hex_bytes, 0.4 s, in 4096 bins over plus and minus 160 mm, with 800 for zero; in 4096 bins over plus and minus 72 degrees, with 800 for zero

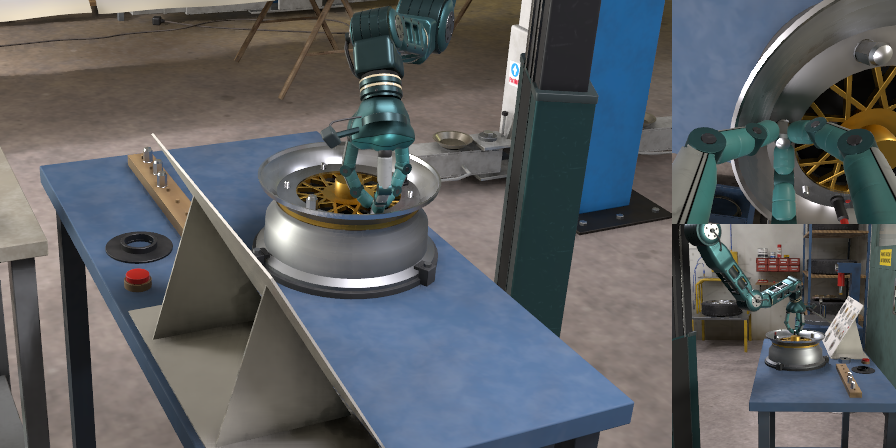R 90 680 1481, 1 100 1, -14 -1 99, 10, tips 0 -14 151, 11 6 151, -12 7 151. Base. Camera 813, 2 44 90, 100 -4 0

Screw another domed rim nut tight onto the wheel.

7FF8057A07FA8024E4E488007A981B86F84082678F846821800800800
